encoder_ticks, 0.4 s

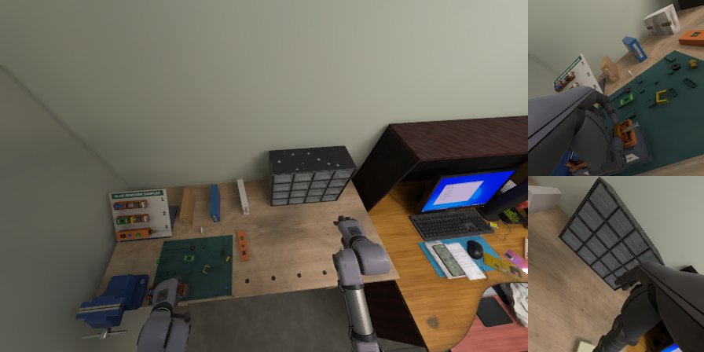R joints -6 6 121 -7 -73 0, 445 -337 1108, 8 -22 -97, 100 -2 9, 96, tips 15 -12 123, 26 105 124, 5 106 125, -16 106 122, -40 102 103. L joints -26 6 104 -16 -35 24, 347 335 948, 14 10 -99, -97 -18 -15, 10, tips 15 -28 108, 22 -62 110, 5 -45 63, -12 -43 56, -28 -40 51. Torso joints 697. Base. Camera 235 -7 1804, 61 -6 -79, -9 -100 0
1977,2117,3424,1965,1220,2049,96,15,-12,123,26,105,124,5,106,125,-16,106,122,-40,102,103,1748,2115,3231,1868,1652,2320,10,15,-28,108,22,-62,110,5,-45,63,-12,-43,56,-28,-40,51,697,0,0,2048

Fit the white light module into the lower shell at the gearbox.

1978,2117,3423,1965,1220,2049,96,15,-12,123,26,105,124,5,106,125,-16,106,122,-40,102,103,1853,2090,3204,1891,1561,2278,23,16,-20,108,23,-72,109,5,-43,72,-12,-41,62,-28,-38,57,697,0,0,2048
